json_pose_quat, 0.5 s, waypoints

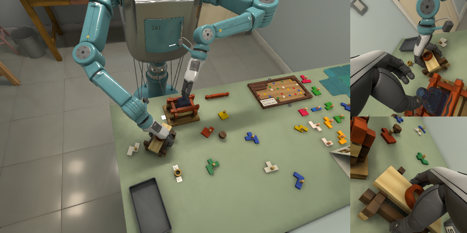R 634 -138 35, 1 0 -100, 65 76 0, 73, tips 15 4 125, 24 92 126, 6 92 125. L 507 8 198, 6 -4 -100, -87 48 -7, 37, tips 15 -21 124, 24 -73 125, 6 -73 125. Base. Camera 942 -229 761, -48 23 -85, 28 95 10
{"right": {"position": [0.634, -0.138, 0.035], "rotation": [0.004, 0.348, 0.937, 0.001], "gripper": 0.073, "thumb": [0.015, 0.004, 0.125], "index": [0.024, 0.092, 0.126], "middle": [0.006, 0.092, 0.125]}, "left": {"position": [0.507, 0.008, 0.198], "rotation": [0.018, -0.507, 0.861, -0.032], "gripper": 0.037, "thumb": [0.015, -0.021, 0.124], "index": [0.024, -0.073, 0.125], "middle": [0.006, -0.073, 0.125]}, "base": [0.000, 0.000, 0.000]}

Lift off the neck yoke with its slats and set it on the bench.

{"right": {"position": [0.635, -0.135, 0.025], "rotation": [-0.006, 0.340, 0.940, 0.001], "gripper": 0.058, "thumb": [0.016, 0.021, 0.124], "index": [0.023, 0.084, 0.126], "middle": [0.007, 0.083, 0.125]}, "left": {"position": [0.505, 0.007, 0.178], "index": [0.024, -0.072, 0.125], "middle": [0.006, -0.072, 0.125]}}
